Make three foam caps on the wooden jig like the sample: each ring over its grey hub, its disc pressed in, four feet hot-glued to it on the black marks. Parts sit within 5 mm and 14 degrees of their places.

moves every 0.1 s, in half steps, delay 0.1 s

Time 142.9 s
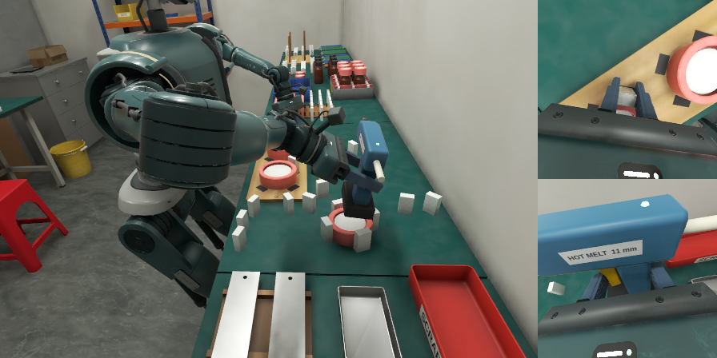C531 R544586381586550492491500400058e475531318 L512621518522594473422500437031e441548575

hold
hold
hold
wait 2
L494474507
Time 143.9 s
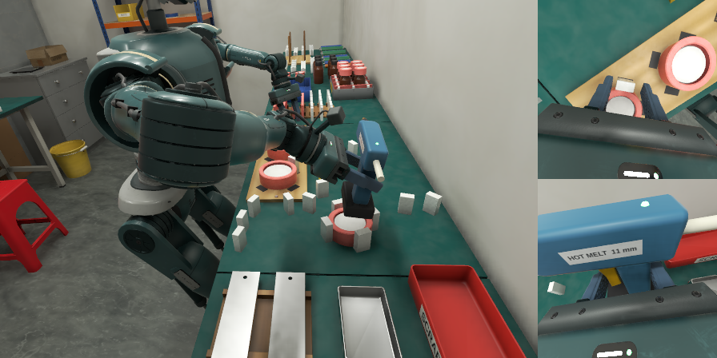C531 R544586381586550492491500400058e475531318 L510607519521594473420500439046e436549574

L551484423509522507500
L563498408510524507500
L558500410509522507500
L538498440505516504500e599492472
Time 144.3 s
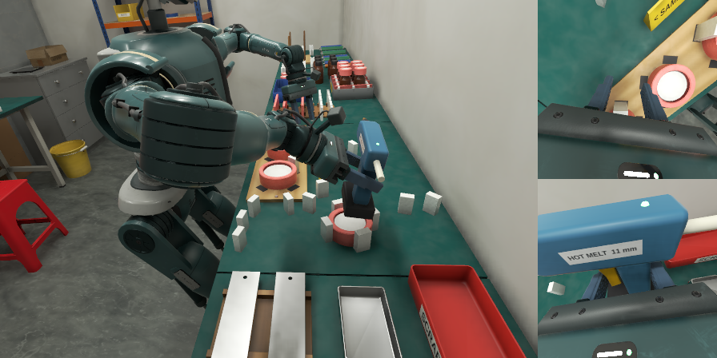C531 R544586381586550492491500400058e475531318 L523605501512597478411500454046e469540571

Re498502499 L521500469504510501500e546526484
Re498504499 L513500483502506501500e524542490
L513500485502504501500e520544489
L513500483502504501500e522532488
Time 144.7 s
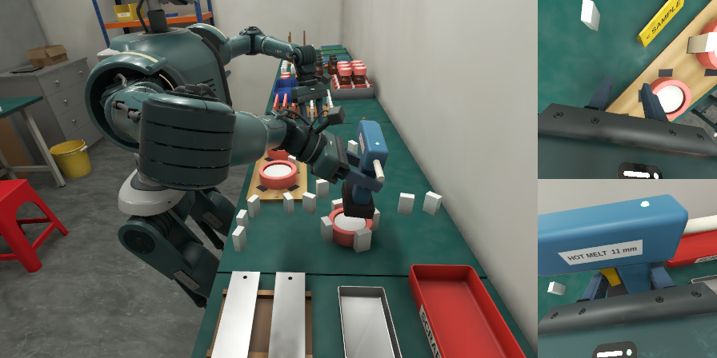C531 R544586381586550492491500400058e475531318 L527605495509597479409500459046e478547568

L512500480502504501500e525522486
L514500481502504501500e525518486
L514500481502504501500
L511498482502506499500
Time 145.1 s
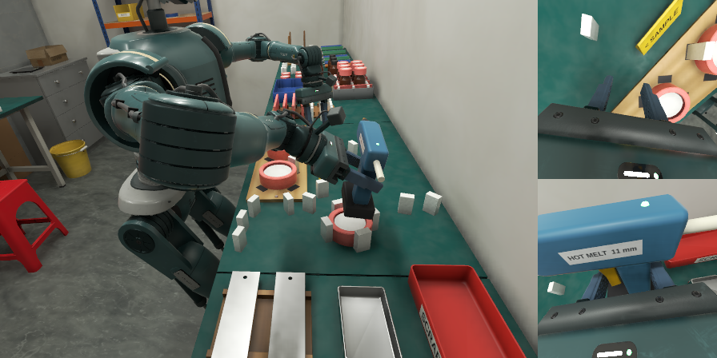C531 R544586381586550492491500400058e475531318 L529605491508598480407500462046e484551564

L521498471504508499500
L541500443508516502500
L556500418509522505500
L561498409512524503500
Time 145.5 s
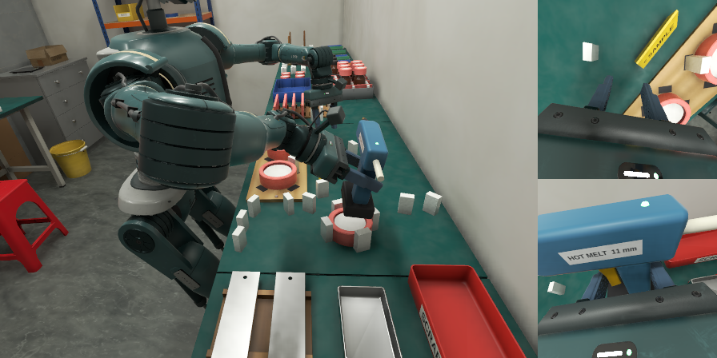C531 R544586381586550492491500400058e475531318 L538605479504599485404500473046e498554553

L561498409512524501500
L563498410512524501500
L562498412510524501500
L559498415511524499500
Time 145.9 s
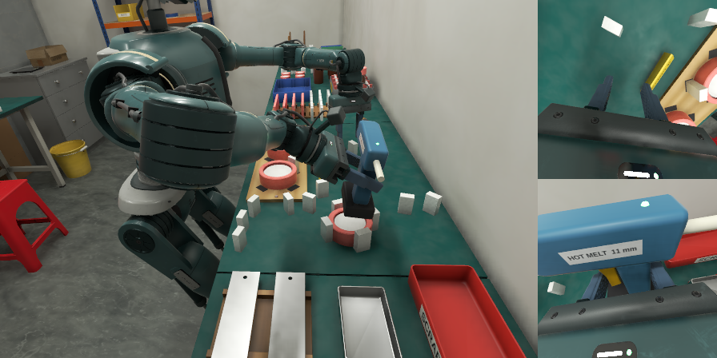C531 R544586381586550492491500400058e475531318 L552604459500600493400499491046e516554528

L552500425511520499500e536480400
L541498441507516498500
L529498463505510497500
L514500485502504499500
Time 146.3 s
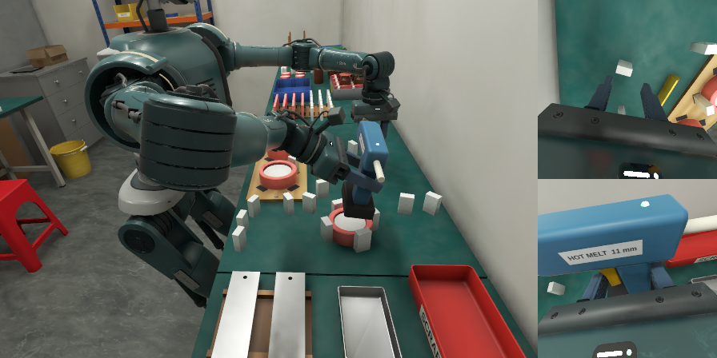C531 R544586381586550492491500400058e475531318 L561604446500600500400500504046e522551510

hold
hold
hold
L498500499
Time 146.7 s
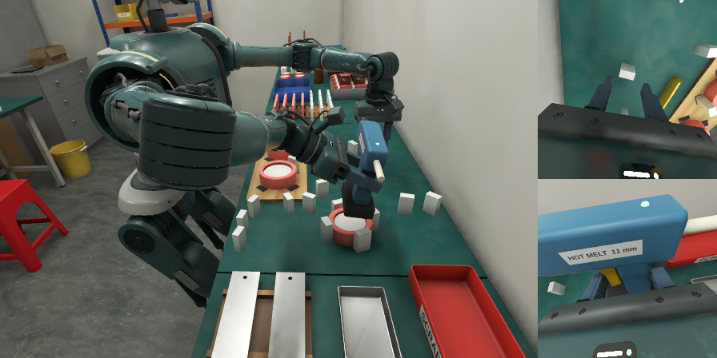C531 R544586381586550492491500400058e475531318 L562604445500600500400500504046e522551509

L498510499
L501538498500502500500
L501562498
L501572498
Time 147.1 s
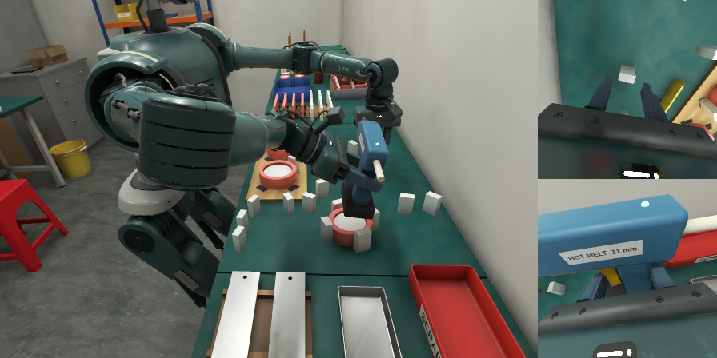C531 R544586381586550492491500400058e475531318 L561612445500600500400500505046e521555508

L500568500
L500556500
L500538500
L498518499
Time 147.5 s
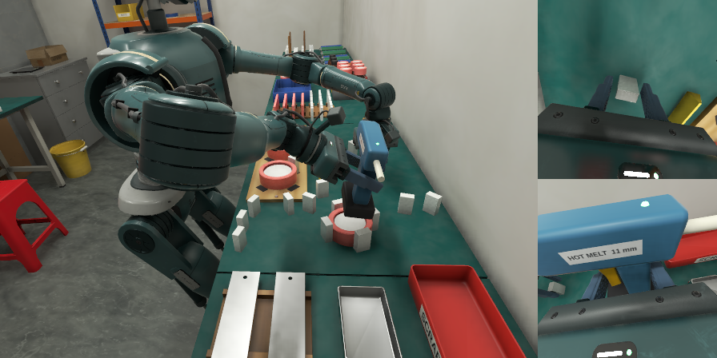C531 R544586381586550492491500400058e475531318 L561624445500600500400500505046e520560507

hold
hold
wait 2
L502498501
hold
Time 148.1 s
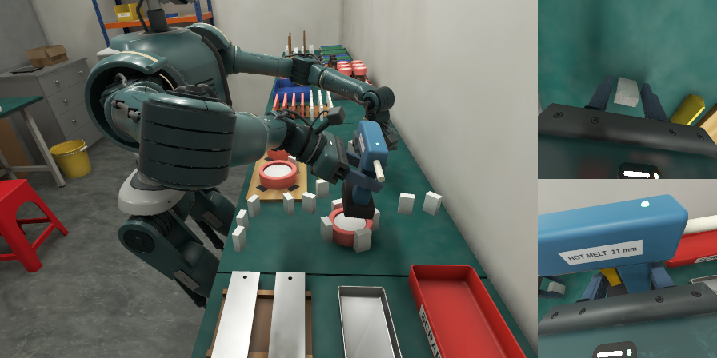C531 R544586381586550492491500400058e475531318 L561625445500600500400500505046e520561507

L500498500
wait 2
L500500500500500500496
hold
L500500500500500500496
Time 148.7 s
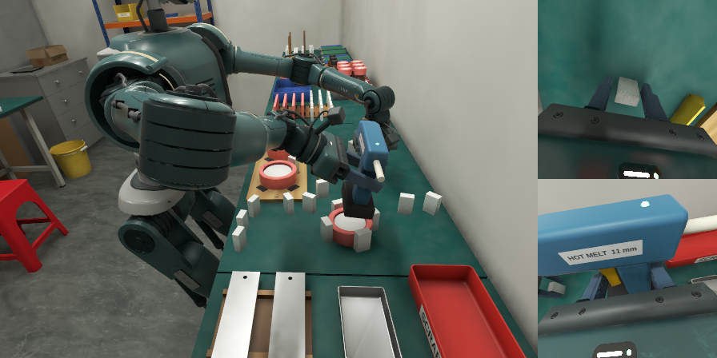C531 R544586381586550492491500400058e475531318 L562625445500600500400500505042e520561507

hold
L498500499500500500496
hold
L500500500500500500496
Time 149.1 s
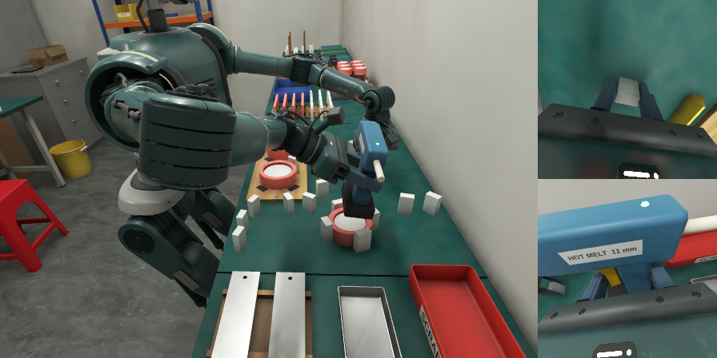C531 R544586381586550492491500400058e475531318 L561625445500600500400500505036e520561507

hold
L500500500500500500496
hold
L499498502500500500496
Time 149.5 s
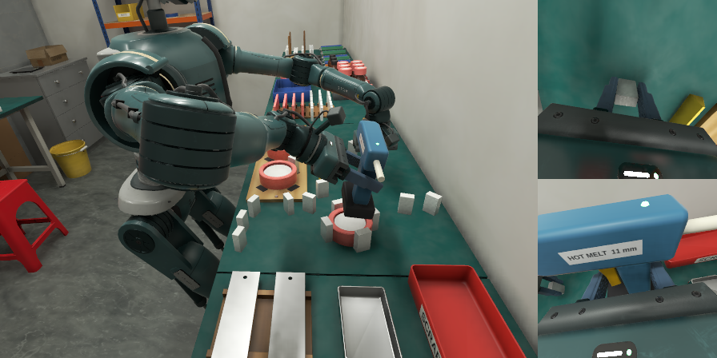C531 R544586381586550492491500400058e475531318 L562625445500600500400500505030e520561507

hold
L500500500500500500496
hold
hold
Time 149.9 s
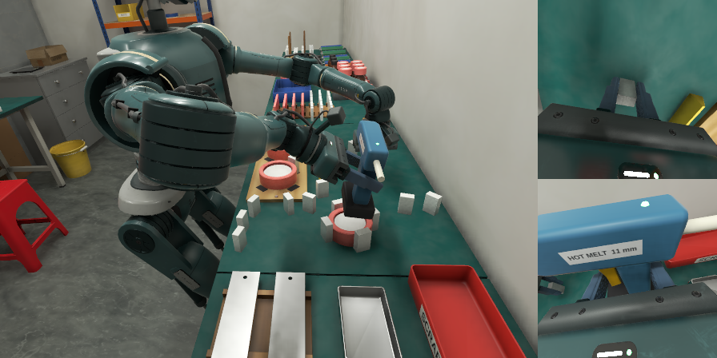C531 R544586381586550492491500400058e475531318 L562625445500600500400500505026e520561507

L498470499500500500497
L498436499500504500500
L497410497498518499496
L491404493500538500490
